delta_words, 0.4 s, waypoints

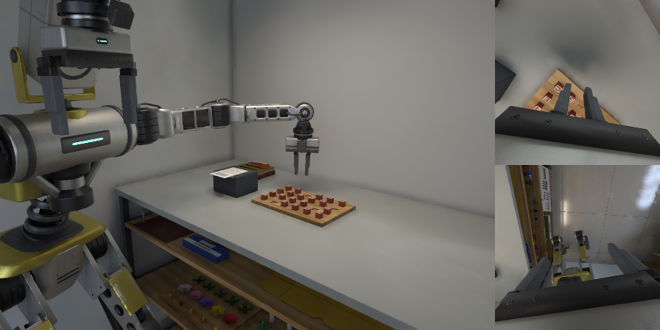R -215 60 490, 0 100 0, -45 0 -89, 110. L 189 320 1146, 0 100 0, 97 0 -24, 25. Base. Camera 396, 0 25 97, 100 0 0

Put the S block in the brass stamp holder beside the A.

R right 0 L right 70 down 11 near 122 cw 29 B500500500
